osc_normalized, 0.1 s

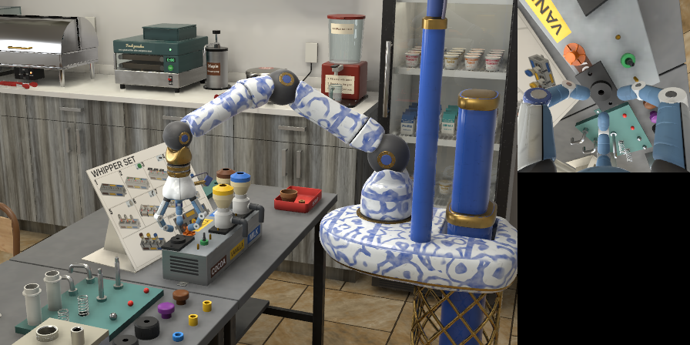R 538 299 128, 0 0 -100, -50 87 0, 43, tips 0 -30 133, 25 14 132, -26 15 132. Base. Camera -308 1913 818, 35 -89 -28, -93 -36 0

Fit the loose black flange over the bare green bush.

[0.008, 0.005, -0.002, 0.000, 0.000, 0.000, 0.39, 0.000, 0.000, 0.000, 0.000, 0.000, 0.000, 0.000, 0.000, 0.000, 0.000, 0.000, 0.000]
